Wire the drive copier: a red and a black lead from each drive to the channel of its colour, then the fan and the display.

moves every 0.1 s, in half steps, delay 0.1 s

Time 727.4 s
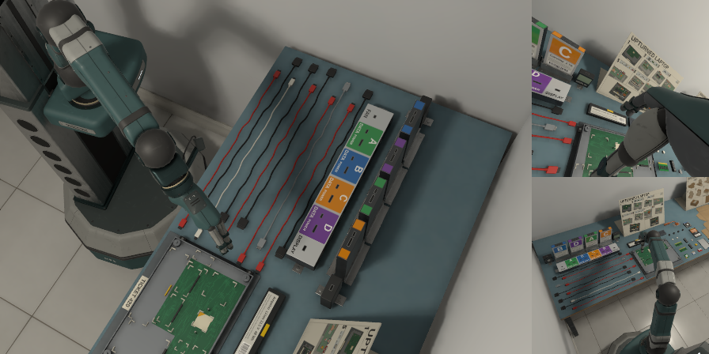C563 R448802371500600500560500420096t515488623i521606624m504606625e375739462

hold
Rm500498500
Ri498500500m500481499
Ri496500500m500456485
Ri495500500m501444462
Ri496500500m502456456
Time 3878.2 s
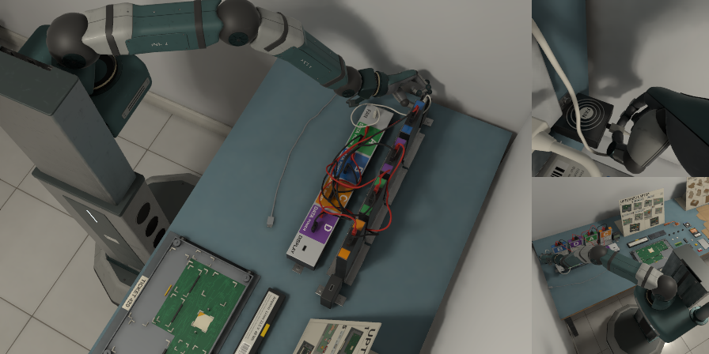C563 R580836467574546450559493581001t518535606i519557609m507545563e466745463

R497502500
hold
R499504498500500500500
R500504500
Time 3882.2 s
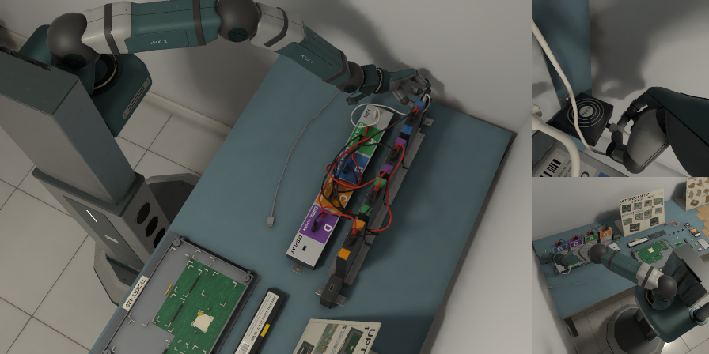C563 R579836467572548449557501582001t519535607i519557608m507545565e466743463

hold
R500496500
R502494499
hold
R502498499
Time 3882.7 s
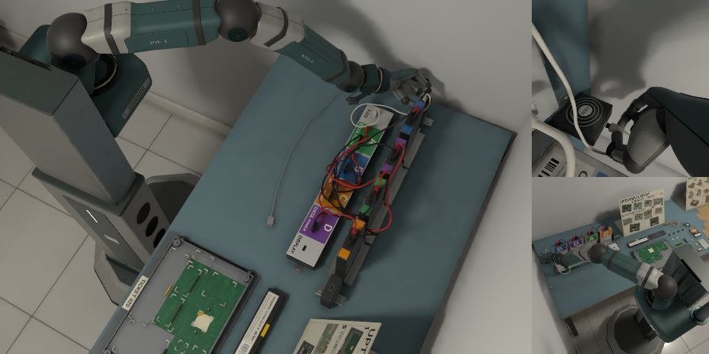C563 R579835467572548449557501582001t519535607i519557608m507545565e466742463

R502502499
R500504500500500500500
R500504500
R500502500
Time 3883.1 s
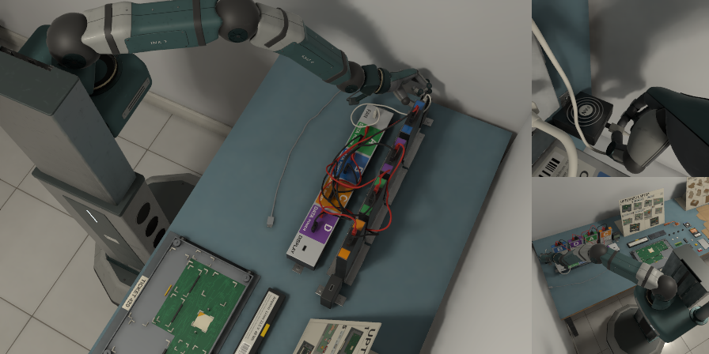C563 R580835467572548449557501582001t519535607i519557608m507545565e466743463

hold
hold
R500498500
R500494500
Rt499504498i500496499
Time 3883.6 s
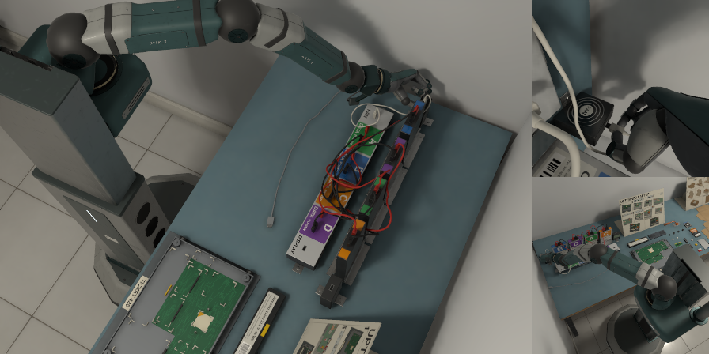C563 R580835467572548449557501582001t519535607i519557608m507545565e466742463

R501498502
R501502502
R500504500
hold
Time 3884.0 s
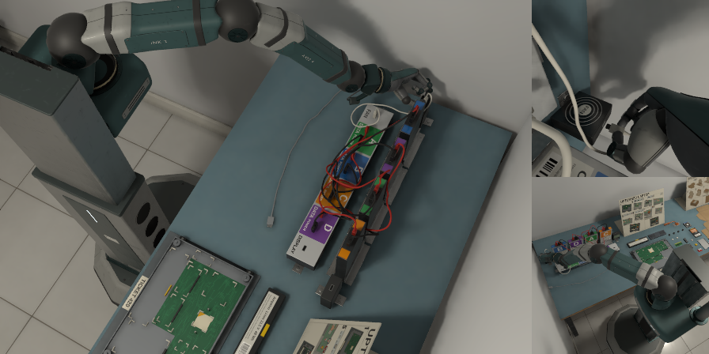C563 R580835467572548449557501582001t517535607i518557609m507545565e466743463

R500502500
hold
hold
hold
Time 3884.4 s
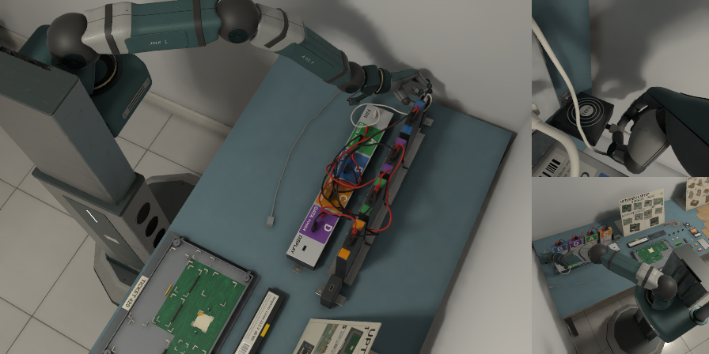C563 R580836467572548449557501582001t517535607i518557609m507545565e466743463

R498496501502500496500
R496494501504502492500
R496496501504502492500
R497498500502500493500
R500502500502500496500
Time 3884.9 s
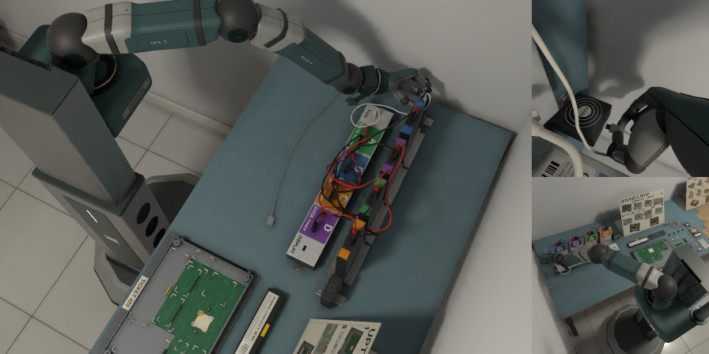C563 R579835467573546450558497582001t517535607i518557609m507545565e466743463

R500504500
R500504500
hold
R500502500
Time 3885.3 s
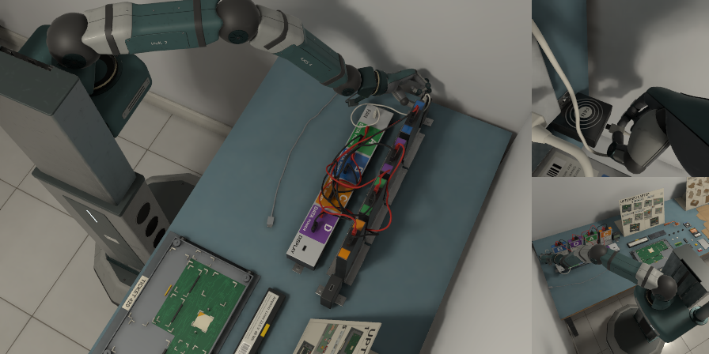C563 R579835467574545450558495581001t517535607i518557609m507545565e466744463

hold
hold
hold
hold
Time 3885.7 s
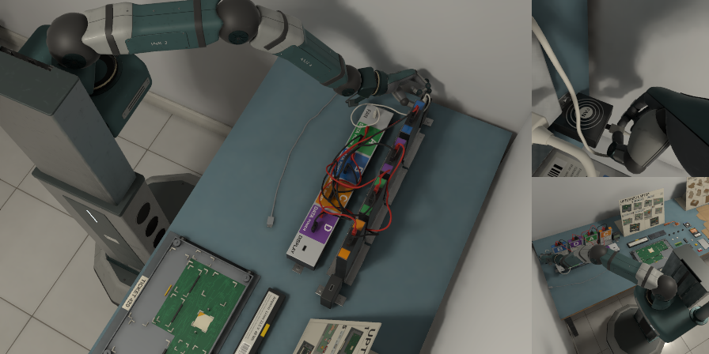C563 R579836467574545450558495581001t517535607i518557609m507545565e466744463

R498500501
R498502501
hold
R500502500
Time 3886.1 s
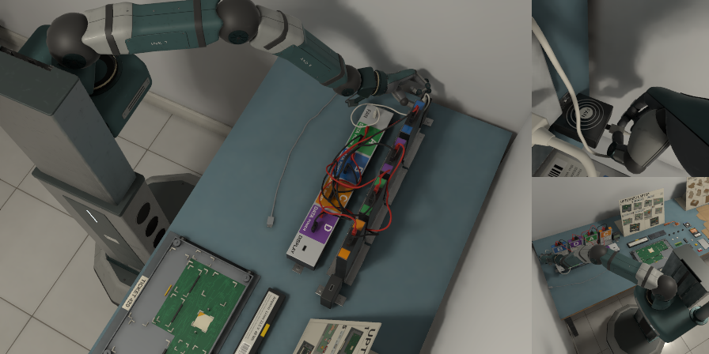C563 R579836467574545450558495581001t517535607i518557609m507545565e466744463

R500502500
R500502500
R500502500
hold
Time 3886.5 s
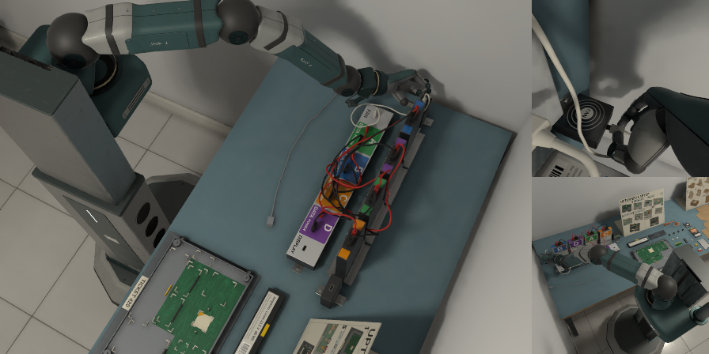C563 R579836467574545450558495581001t517535607i518557609m507545565e466745463

R498502501
R497502500
hold
R500502497
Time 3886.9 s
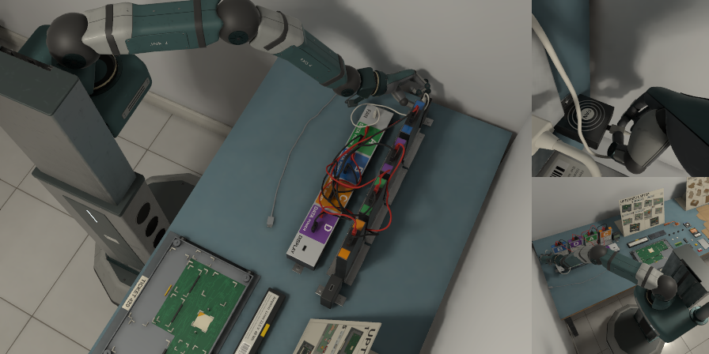C563 R579836467574545450558495581001t517535606i518558609m507545565e466745463

hold
R502502499i501495497
R500502500t501504498i501494496m500500499
Rt501505498
